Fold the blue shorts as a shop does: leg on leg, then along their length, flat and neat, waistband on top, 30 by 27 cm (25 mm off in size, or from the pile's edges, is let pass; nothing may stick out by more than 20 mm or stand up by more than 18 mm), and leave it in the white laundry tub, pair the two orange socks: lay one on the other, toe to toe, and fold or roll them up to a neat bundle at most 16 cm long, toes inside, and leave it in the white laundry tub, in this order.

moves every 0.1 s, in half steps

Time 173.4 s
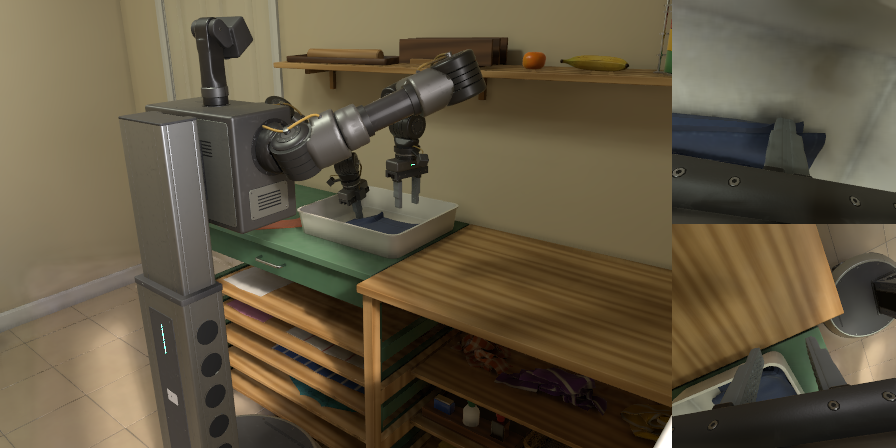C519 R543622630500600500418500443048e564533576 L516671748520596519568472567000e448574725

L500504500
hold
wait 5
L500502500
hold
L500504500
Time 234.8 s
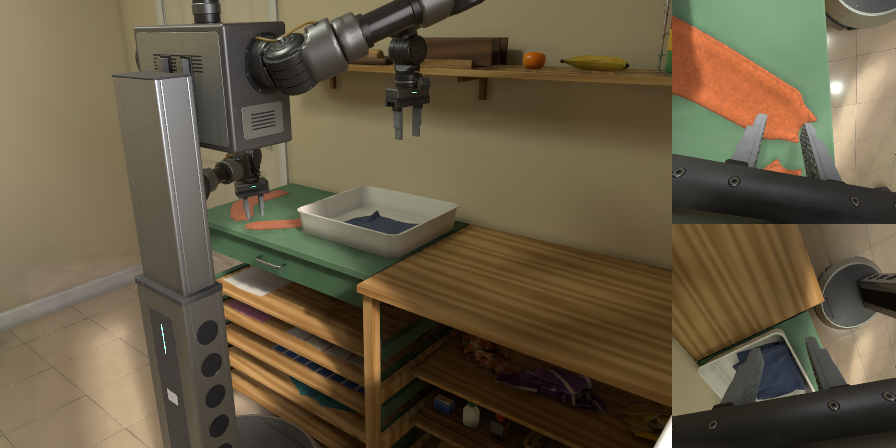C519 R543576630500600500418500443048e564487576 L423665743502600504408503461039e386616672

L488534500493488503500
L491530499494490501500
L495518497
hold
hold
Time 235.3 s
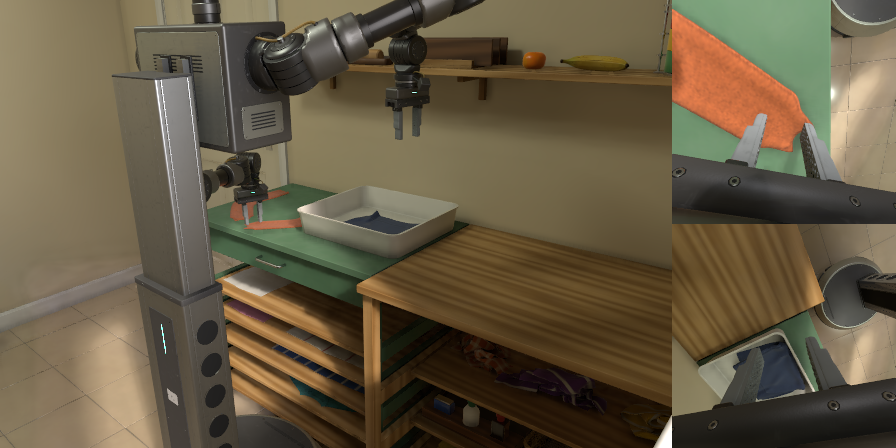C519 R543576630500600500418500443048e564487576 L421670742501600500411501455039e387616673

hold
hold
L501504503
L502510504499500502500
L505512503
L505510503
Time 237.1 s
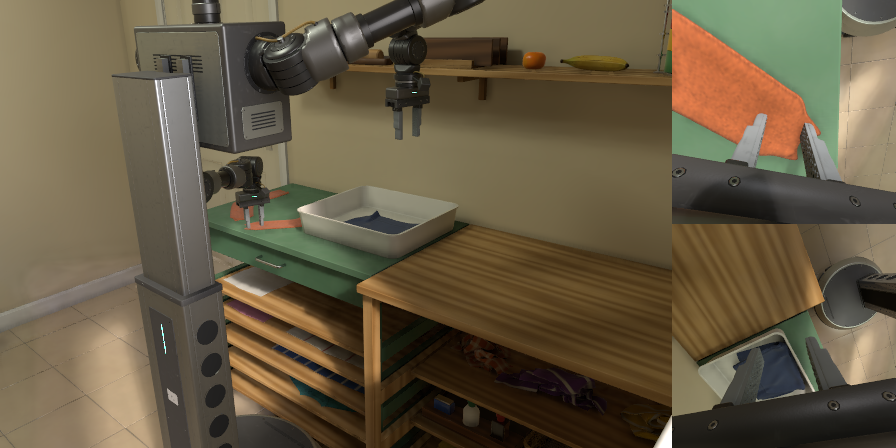C519 R543576630500600500418500443048e564487576 L422674743500600500411500455039e388616674

hold
L500506500500500500495
hold
hold
hold
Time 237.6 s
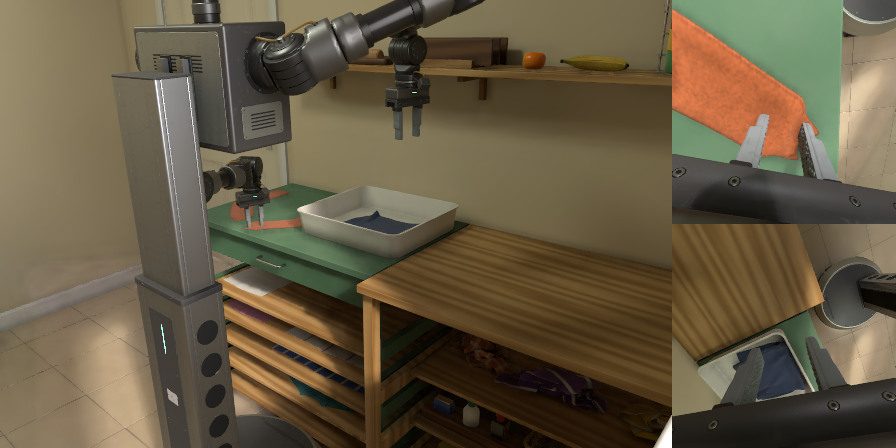C519 R543576630500600500418500443048e564487576 L422674743500600500411500455034e388616673

hold
hold
L498508499499500502495
hold
hold
L498506499
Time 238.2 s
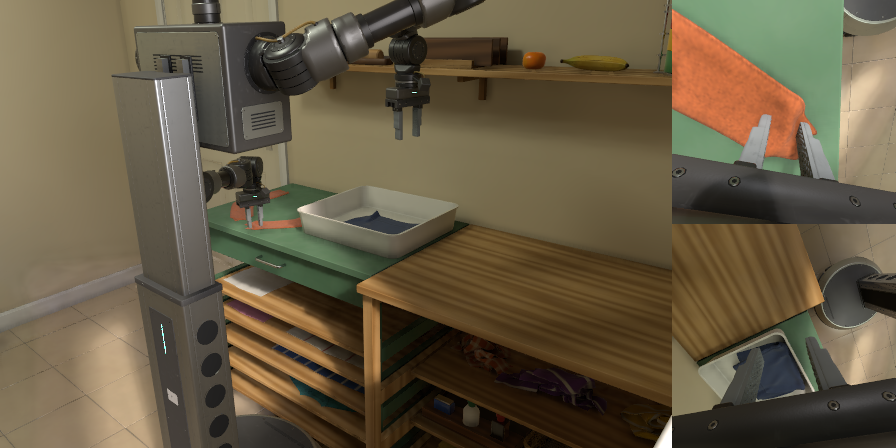C519 R543576630500600500418500443048e564487576 L422674743500600500411500455030e388616674

L498506499499500502494
hold
hold
L497508498
L497508498500500500496
hold
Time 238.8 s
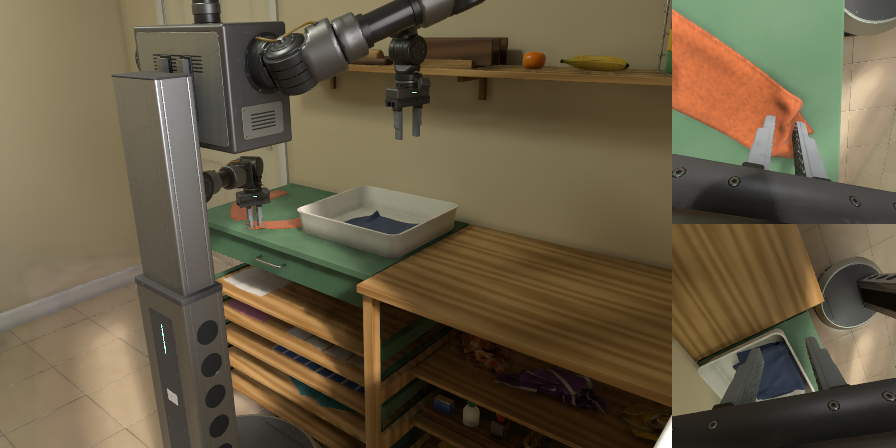C519 R543576630500600500418500443048e564487576 L422674743500600500411500455021e388616674

L497506498
hold
L497508498499500502495
hold
hold
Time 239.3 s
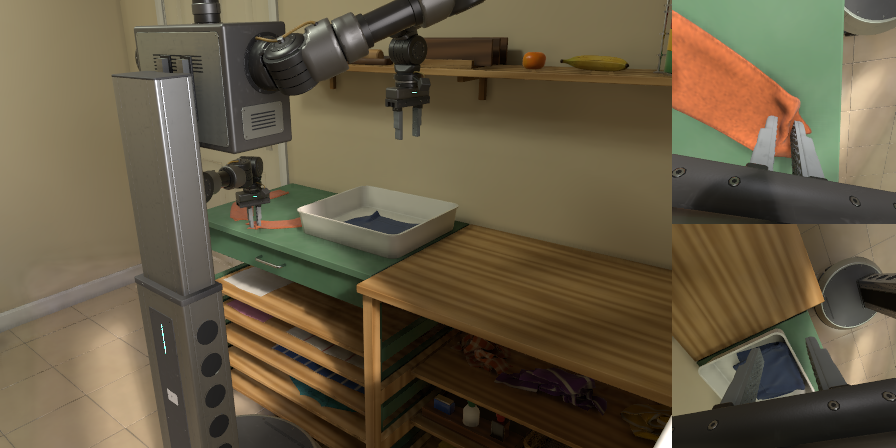C519 R543576630500600500418500443048e564487576 L422674743500600501411500455017e388616673

hold
L497506498499500502495
hold
L497508498
hold
L497508498497500501497
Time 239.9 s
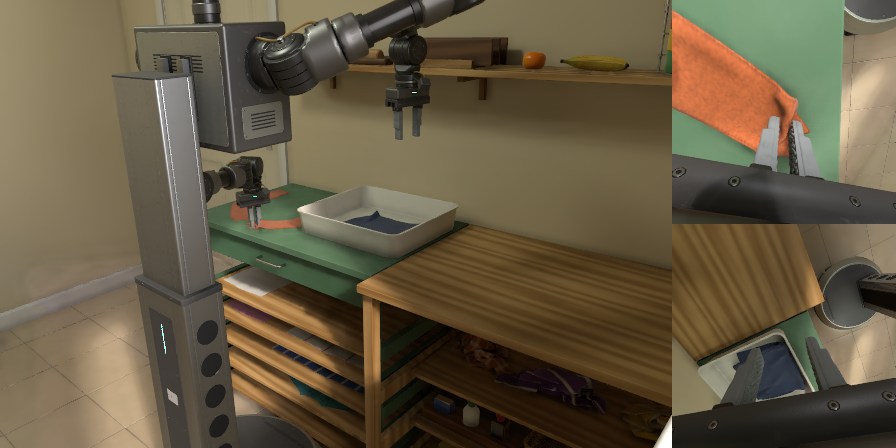C519 R543576630500600500418500443048e564487576 L422674743500600501411500455012e388616674

L497506498497500501497
L497506498499500502497
L497508498
hold
hold
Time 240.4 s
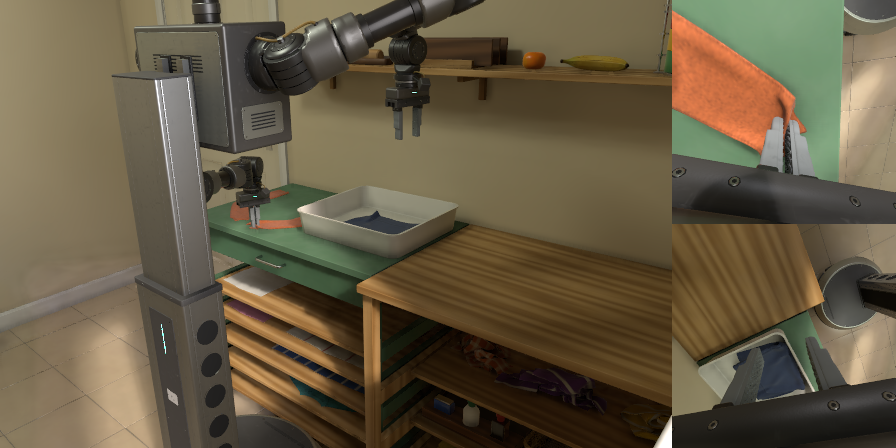C519 R543576630500600500418500443048e564487576 L422674743500600501411500455005e388616674

hold
L496506500
hold
hold
L497508498
hold
hold
hold
hold
L496506500
hold
hold
L497508498
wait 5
L496506500
hold
hold
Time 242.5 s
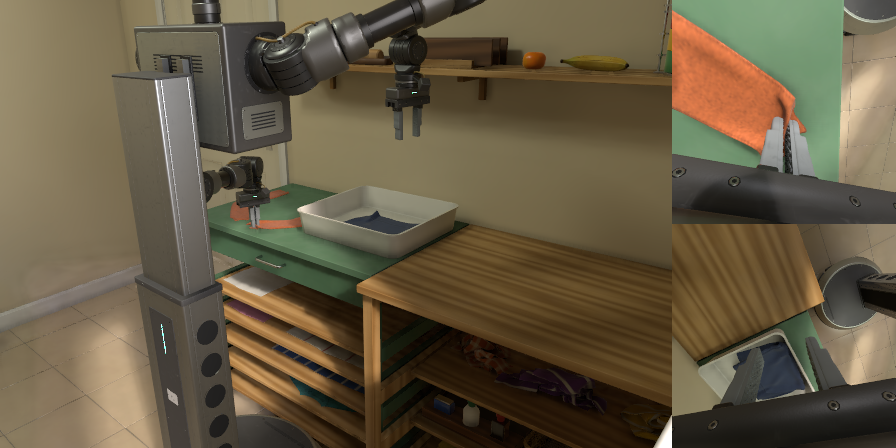C519 R543576630500600500418500443048e564487576 L422674743500600501411500455005e388616674

L497508498
hold
hold
hold
hold
L496506500
hold
hold
L497508498
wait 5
L496506500
hold
hold
L497508498
hold
hold
hold
hold
L496506500
hold
hold
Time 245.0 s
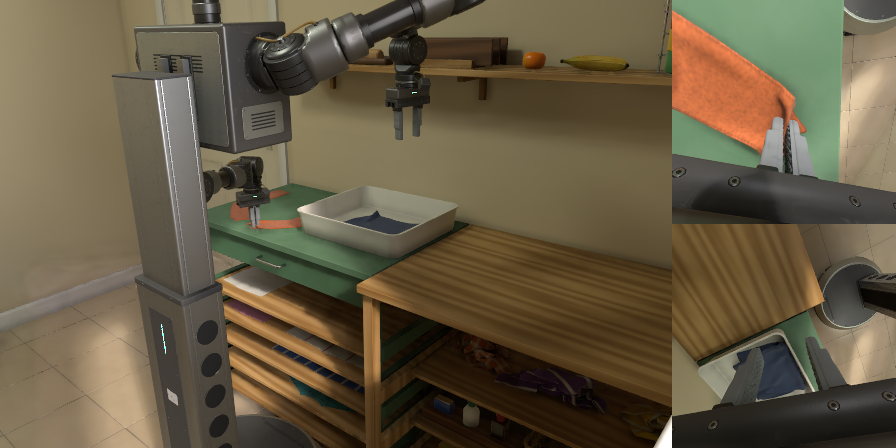C519 R544576630500600500418500443048e564487576 L422674743500600500411500455005e388616674

L497508498
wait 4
L496506500
hold
hold
L500500500
hold
Le504498509
L497502501500500500495
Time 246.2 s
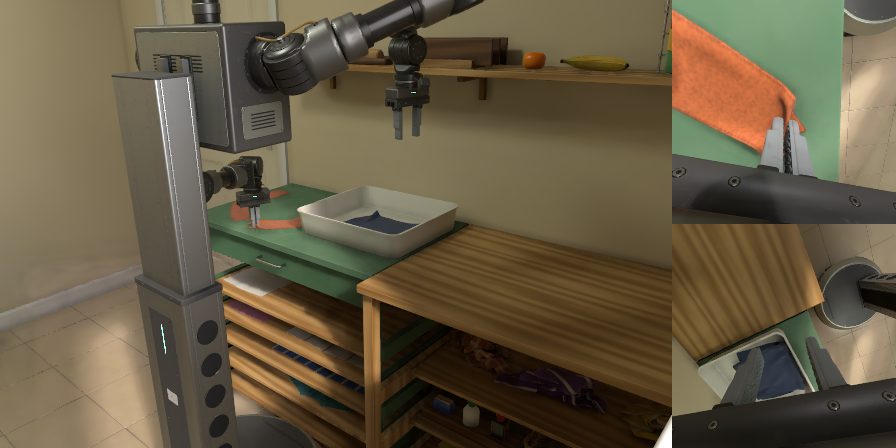C519 R543576630500600500418500443048e564487576 L422674743500600500411500455004e388616674

Le509496515
R500500500
Le512496519
hold
Le515494521
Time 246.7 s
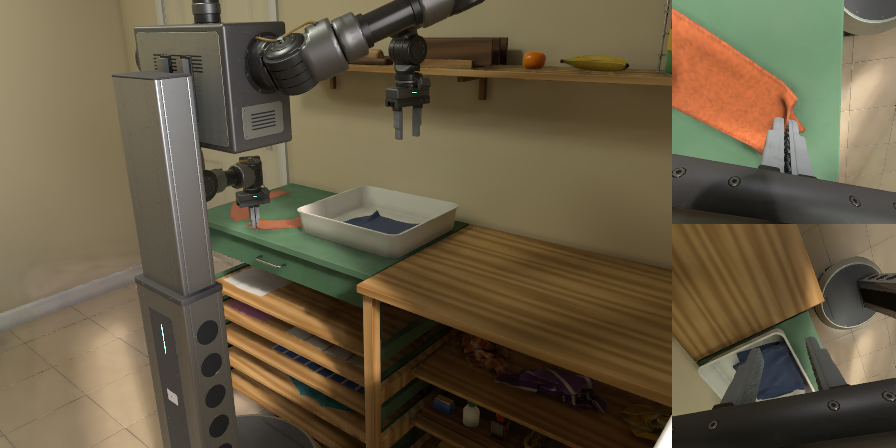C519 R543576630500600500418500443048e564487576 L422674743500600500411500455003e390615678

L500496500500500500500
L500482500501500498500
L502468501503500495500
L502458504504500490500
L506456506505500489500
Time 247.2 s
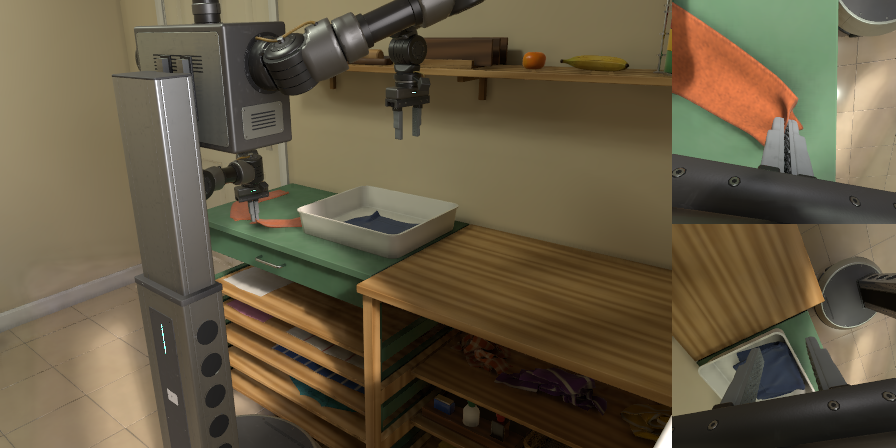C519 R543576630500600500418500443048e564487576 L422668744504600502411505455003e388615680

L509456508506500490500
L513456510507502488500
L518456513510502485500
L521458515512502481500
L523456519514502481500
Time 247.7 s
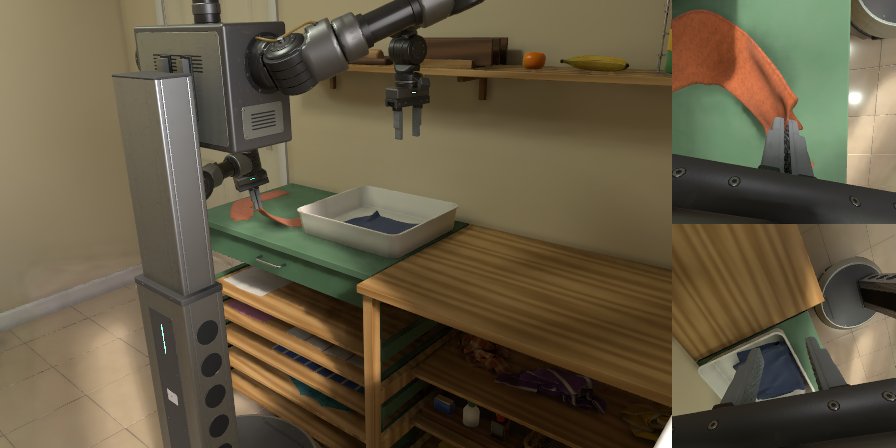C519 R543576630500600500418500443048e564487576 L426657747517598510412520457003e387615679

L522454521517504480500
L524452522518504478500
L524452522518504478500
L523450524519504481500
L524448527520506484500
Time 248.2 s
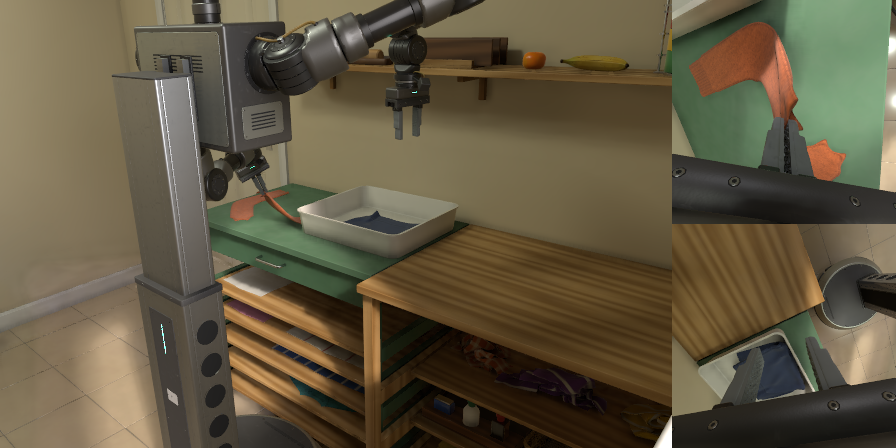C519 R543576630500600500418500443048e564487576 L432645753534591524416541465003e399615673

L525446528521506485500
L524444529521506485500e554484503
L524444529522506488500e551484508
L526444530522508490500e549482512
L525444532521508492500e545482514
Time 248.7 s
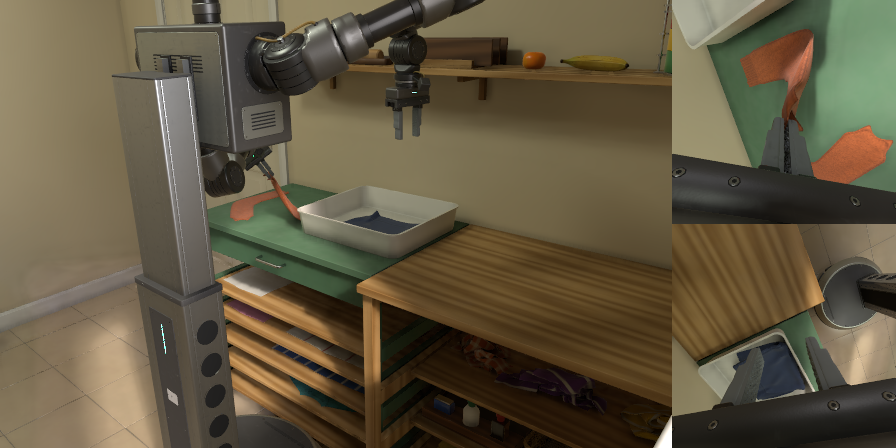C519 R543576630500600500418500443048e564487576 L438631760545581537419555479003e412611674

L525442532522508495500e538482519
L523442531523510498500e533482518
L521442530524510499500e530482516
L518442528523510500500e525486516
L516444524521510504500e515490514
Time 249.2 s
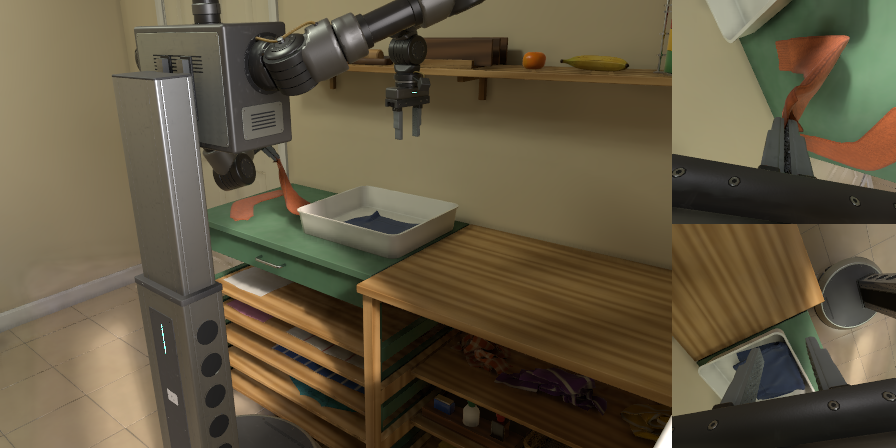C519 R543576630500600500418500443048e564487576 L444617767550572548419558497003e420607678

L514446523522512507500e504494517
L511446524524512508500e497496520
L508446524522512509500e488500523
L506446525521510511500e482500524
L506448525520510513500e483498523
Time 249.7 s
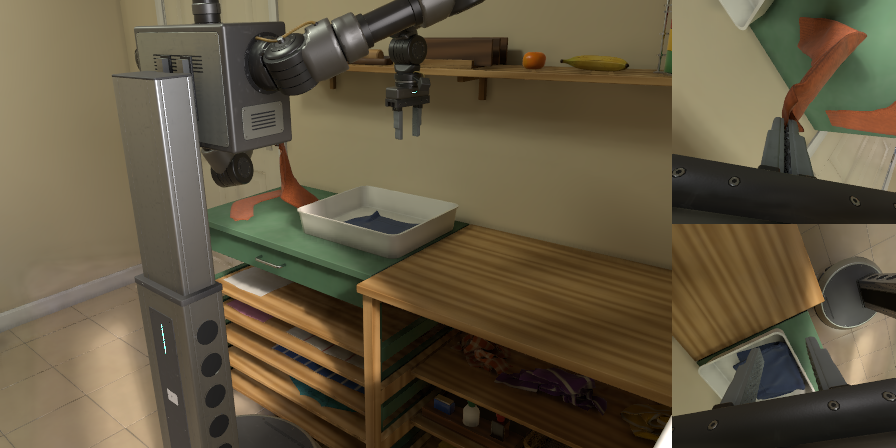C519 R543576630500600500418500443048e564487576 L446604773549567556415550514003e417607684

L504448524520512513500e483498527
L501450524520512513500e480498532
L501452524520510513500e479498534
L500456523520510513500
L498458522519510514500
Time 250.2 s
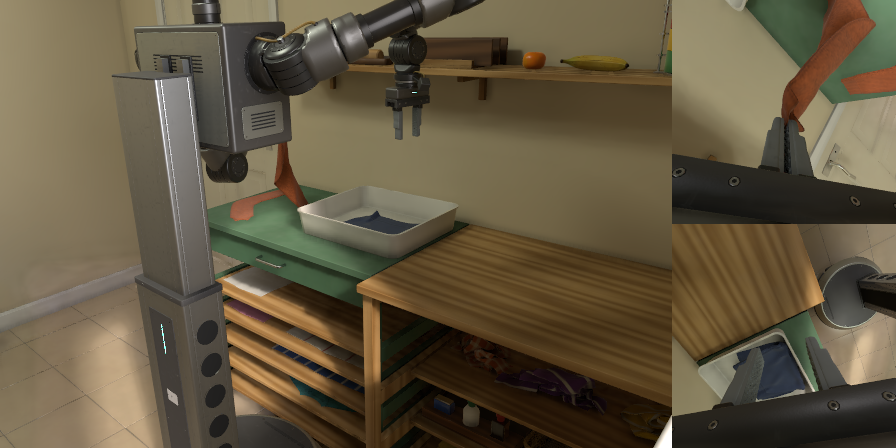C519 R543576630500600500418500443048e564487576 L446593779547563562412538528003e412606691

L497458520518510513500
L497458520518510513500
L496462518517508511500
L496466518515508510500
L495468516514508508500
